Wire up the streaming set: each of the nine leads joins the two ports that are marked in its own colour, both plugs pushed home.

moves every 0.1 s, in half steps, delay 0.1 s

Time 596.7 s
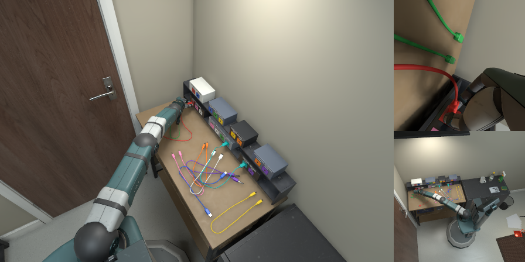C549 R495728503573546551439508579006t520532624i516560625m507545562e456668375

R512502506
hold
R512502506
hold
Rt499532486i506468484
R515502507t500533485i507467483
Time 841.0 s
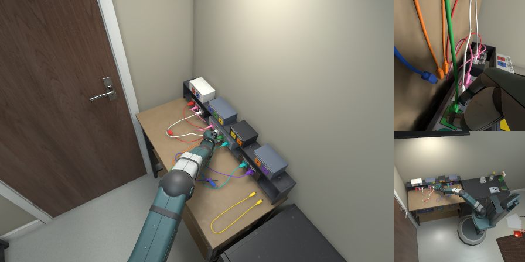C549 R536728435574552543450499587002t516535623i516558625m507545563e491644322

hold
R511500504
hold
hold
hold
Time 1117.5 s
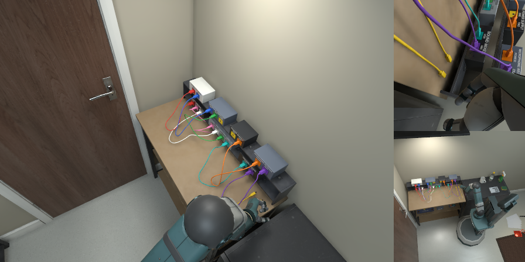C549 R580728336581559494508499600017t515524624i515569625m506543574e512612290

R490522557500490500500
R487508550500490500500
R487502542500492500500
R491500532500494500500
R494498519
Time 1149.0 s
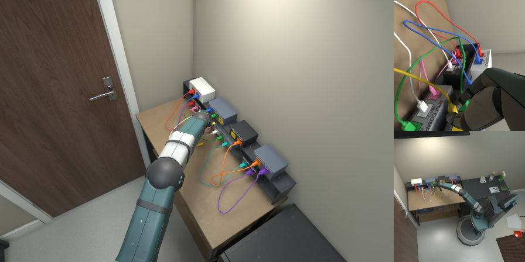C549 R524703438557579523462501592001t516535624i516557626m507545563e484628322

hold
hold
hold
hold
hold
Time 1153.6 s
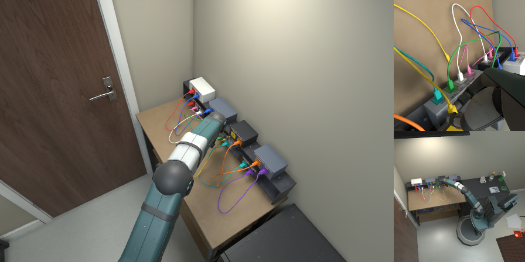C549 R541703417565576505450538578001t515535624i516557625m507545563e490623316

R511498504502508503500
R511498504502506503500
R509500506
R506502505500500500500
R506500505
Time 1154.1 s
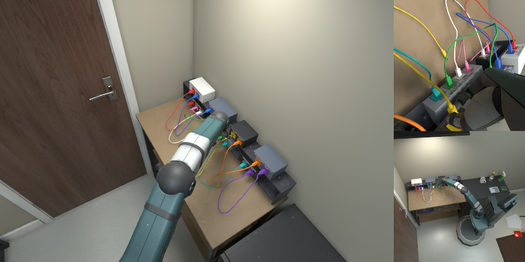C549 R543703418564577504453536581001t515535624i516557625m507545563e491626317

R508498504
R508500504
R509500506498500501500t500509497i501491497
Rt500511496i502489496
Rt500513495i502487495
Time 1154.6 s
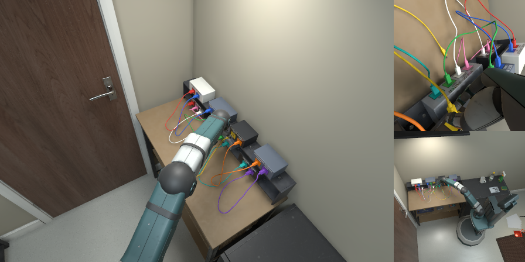C549 R545703419564577503453536580001t517535624i516557625m507545563e492628318

Rt499515495i502485494
Rt499517494i502483493
Rt500518494i504482493
hold
R507500502t500523491i504477489
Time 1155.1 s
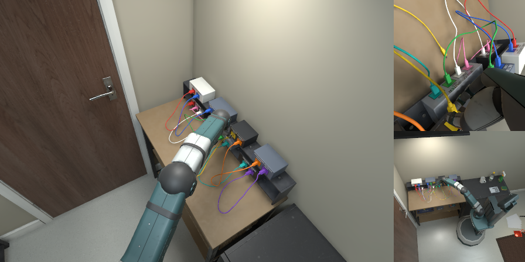C549 R545703419564577503453536581000t517535624i521556626m507545563e492628318

Rt500525490i500476488
R504502505
R508502504t502525489
R510500503502500499500
R510500503
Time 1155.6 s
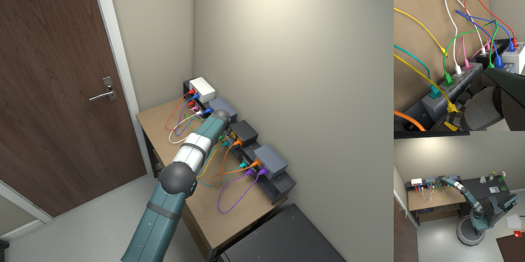C549 R545703419564577503453536580000t517536624i516556625m507545563e492629318

R511500504
R512500503
R512500503
R512500503t500523490i505475488
R514500505
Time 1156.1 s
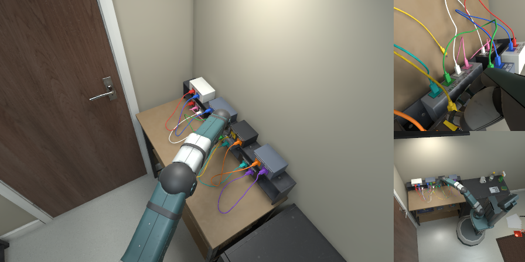C549 R545703419564577503453536580000t518537623i516557625m507545563e493629319

R515500504
R515500504
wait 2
Rt499527488i506471485
R515502504t498529486i506468482
R516502505500502500500t499530486
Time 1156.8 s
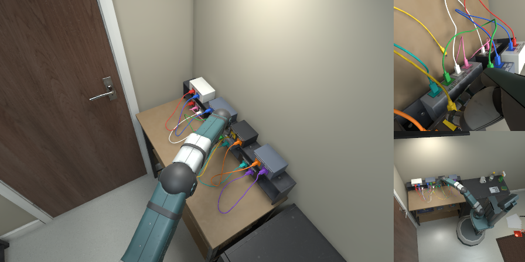C549 R546702420564577503453537580000t519537623i516557625m507545563e493630319

R518502504t501530485
R518502504
R518502504
R517500502
hold
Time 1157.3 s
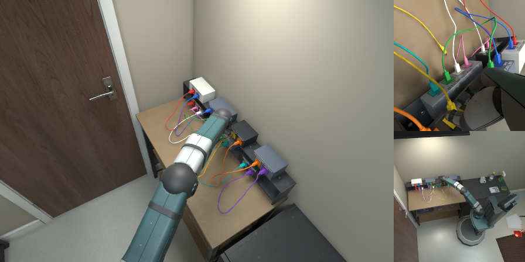C549 R547702420564577502453537580000t519537623i517557625m507545563e493631319

R517502502
R518502504
hold
R518502504
hold
hold
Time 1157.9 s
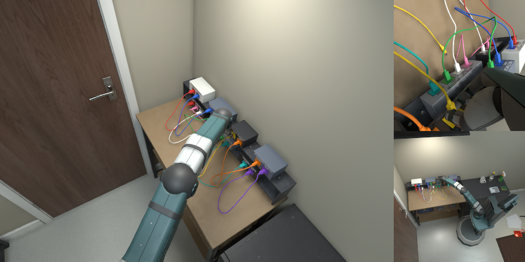C549 R547702420564577502453537580000t520537623i517557625m507545563e494632320

R508500501
R499500498t499523490i503475488
R499500498503500500500t500508497i501491497
R500498500t501499500i500501500
Rt501497500i499503500
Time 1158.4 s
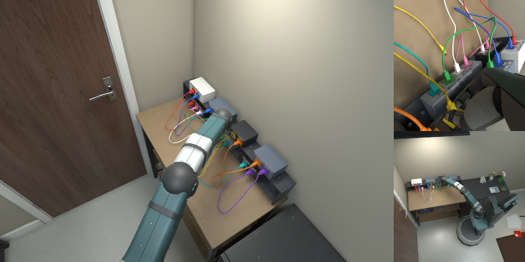C549 R547702420564577502454536581002t520535623i517559626m507545563e493630319

R498496501t501495500i500504500
R493490500t498492500i499507499m500499505
R487482500500498500500t496494501m500499506
R479468498i498504500m500500506
R469456496500496500500t497496501i499504501m499500506
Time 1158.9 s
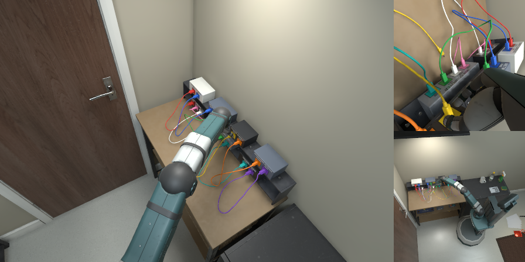C549 R544698420564577503453536581012t517528624i516566625m507544568e492627318

R458462484508494497500i499503500m500500502
R448478471515494494500m500500502
R432488466520492493500m500500502
R417496469524490492500
R408512481525490494500
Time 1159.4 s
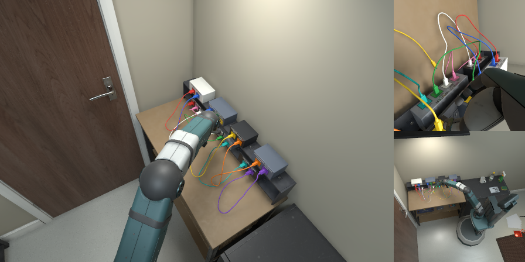C549 R525692413568570522448525582017t515525625i515569625m506544573e482608307

R406528498525490496500m500500501
R411546514524490499500
R420560523524492499500m500500501
R432574526523492500500
R442582526522492499500
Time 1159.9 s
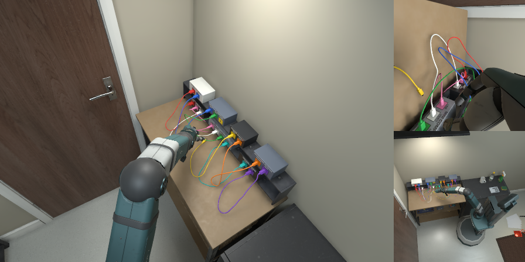C549 R506705418566563540443509581017t515525625i515569625m506544574e475609309

R459586526520494497500
R476584525518496497500
R496574525512498499500
R511562524507502500500
R518548521
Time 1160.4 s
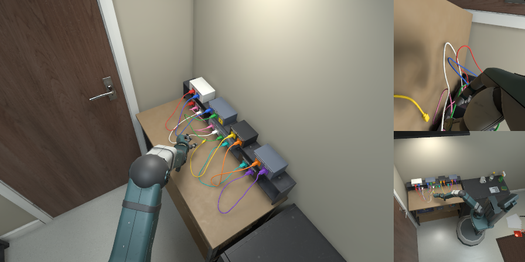C549 R502726425566556549441499581017t515525625i515569625m506544574e475625322

R520536520500502500500
R519526516500502500500
R515520514500502500500
R508510507
hold
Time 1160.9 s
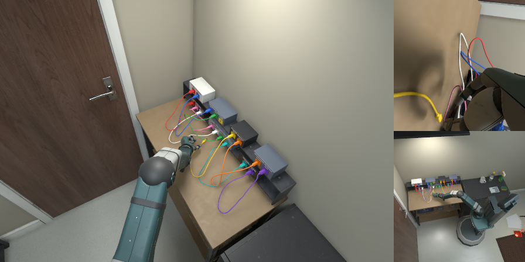C549 R506732429567556548442499582017t515525625i515569625m506544574e478633325

hold
hold
R512510513500502500500
R526520525498504501500
R531526532
R530524530497502500500
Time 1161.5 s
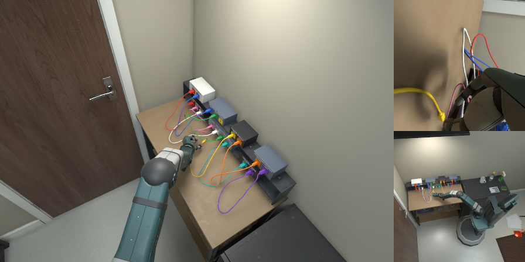C549 R510735432568557547444499583017t515525625i515569625m506544574e480639327

R525520526499502498500
R518516521500502500500
R512512513
R509508508
R504504505
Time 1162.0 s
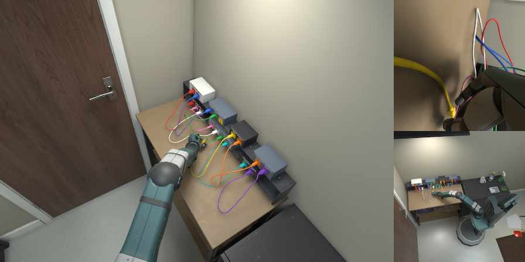C549 R515740438569557545445500584017t515525625i515569625m506544574e482646329

hold
R500500500
Rt500506500i500496500
hold
Rt500506500i500496500
Rt500505500i500496500
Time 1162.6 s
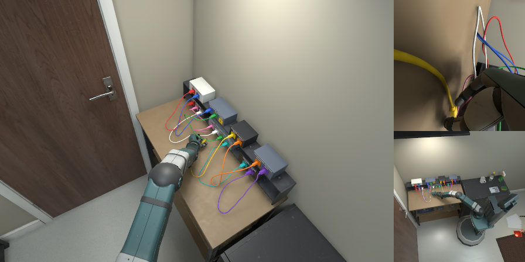C549 R516740438569557545445500584011t515529625i515566625m506544574e482647329

Rt500505500i500496500
Rt500505500i500496500
Rt500505500i500496500
Rt500505499i501496500
Rt500502499i500499500
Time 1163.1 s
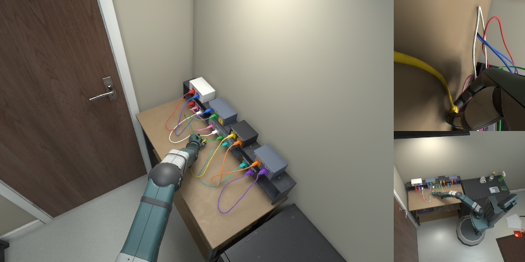C549 R516740438569557545445500584002t515536625i515561626m506544574e482647329

Rt500509497i501492497m500500499
Rt501515495i502486495m500500497
Rt502518494i503483494
Rm500500497
Rm500500497
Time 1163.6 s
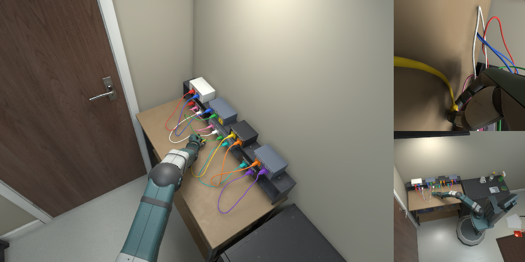C549 R516740438569557545445500584000t515538624i516560625m506544571e482647329

Rm500500497
Rm500500497
hold
R499500498i503483494m500500497
R489496488t502517493i503482493m500500497
R476490478501498502500
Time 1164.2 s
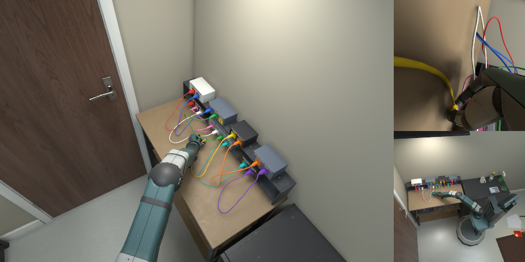C549 R515740437568557545445500583000t515539624i517560625m507544566e481646329

R466482468501496502500m500500497
R459476458
R451466451500496503500
R450456450497496502500
R458438457495496504500
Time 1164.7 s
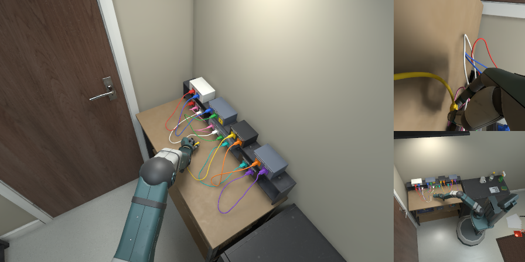C549 R503732426566558548442499581000t515539624i516560625m507544563e476630324

R469424466495498504500
R490414480499502506500
R506410495506508511500
R524414509518514517500
R540422520527518520500
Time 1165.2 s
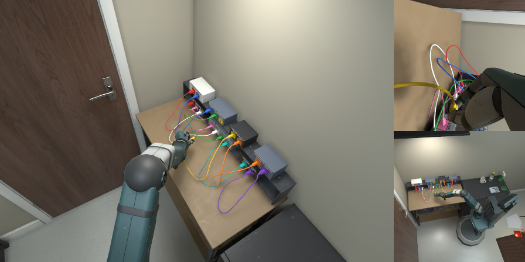C549 R501710422563562548446490584000t515539624i516560625m507544563e474614314

R556444531525516514500
R567466540519514506500
R568486541513510500500
R562498539506508498500
R551504532502506496500
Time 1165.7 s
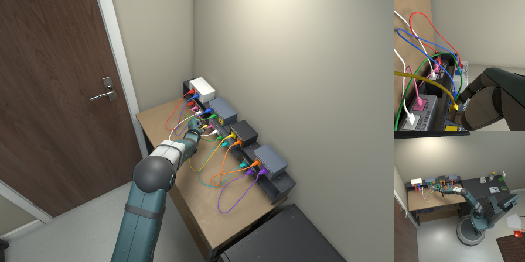C549 R518702432564558549457474587000t515539624i516560625m507544563e480619316

R542506526500504497500
R534506522500504500500
R525504516
R513502508
R504500502
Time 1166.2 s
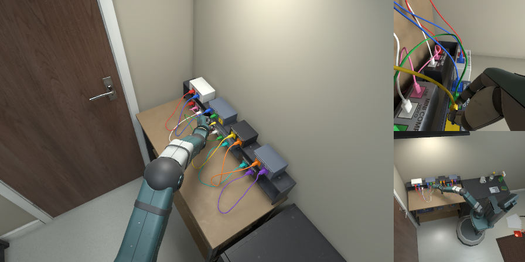C549 R526703437566558547460474588000t515539624i516560625m507544563e484625319

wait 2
R501500502499500498500
R507498502496500498500
R510498503493500498500
R508500504492498496500
R508500504492498496500
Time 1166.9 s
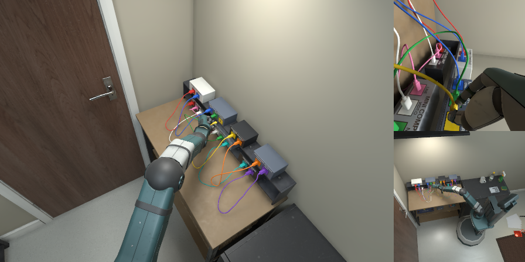C549 R527703438567558546459478588000t515539624i516560625m507544563e484625320

R510498503492498496500
R510498503493500498500
R508500504496500498500
R506500505497500500500
R506500505497500500500
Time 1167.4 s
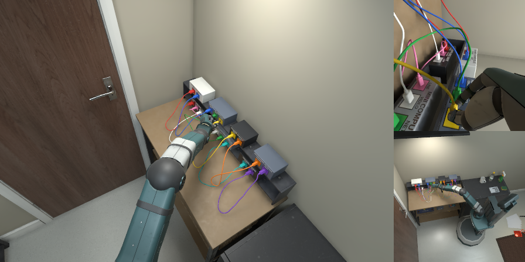C549 R529703439568559543457485589000t515539624i516560625m507544563e485627320

R509500506
R508500504499500498500
R508500504499500498500
R508500504
hold
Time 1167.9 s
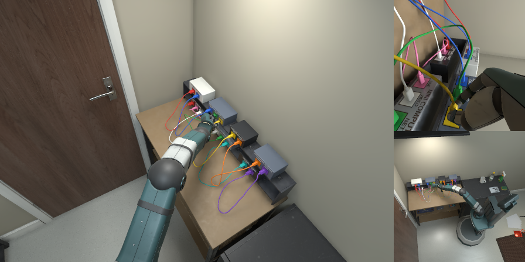C549 R531703440569559542457486589000t516539624i516560625m507544563e485628321

hold
Rt501520492i503479492m500501500
Rt502525489i504475489
R508500504
hold
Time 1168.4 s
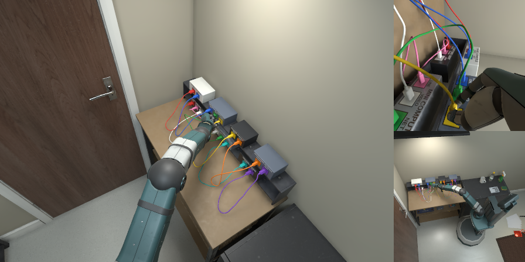C549 R531703440569559542457486589000t516539624i516560625m507545563e485628321

R511500504i505475489
hold
R511500504
hold
R512502503
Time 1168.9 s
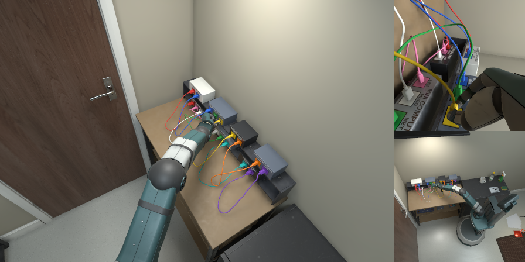C549 R531702440569559542457487589000t516539624i516560625m507545563e485628321

R514502505500502500500
hold
R515502506t500525489
R516502505
hold
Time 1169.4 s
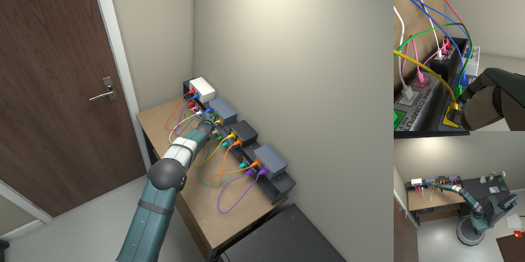C549 R531702441569559542457487590000t517539624i516560625m507545563e486629321

hold
Rt500529486i506470485
Rt503533482i507467482
R516502505t503534482i507466482
R519504506i507466481
R519504506
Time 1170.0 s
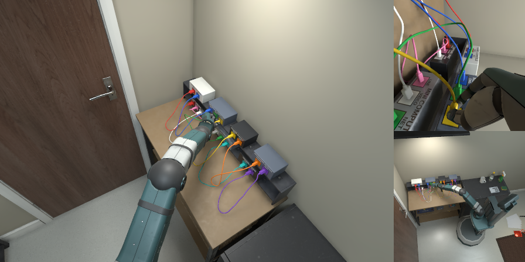C549 R532702441569559541458487590000t518540624i516559625m507545563e486629321

R519504506
R522504506
hold
R522506506
R523506508
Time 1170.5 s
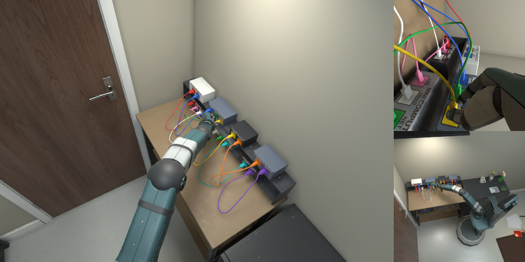C549 R532702441569559541458487590000t519539624i516559625m507545563e486629321

hold
R525504506
hold
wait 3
Rt501538478i507464479
R524506505t502540476i508461476
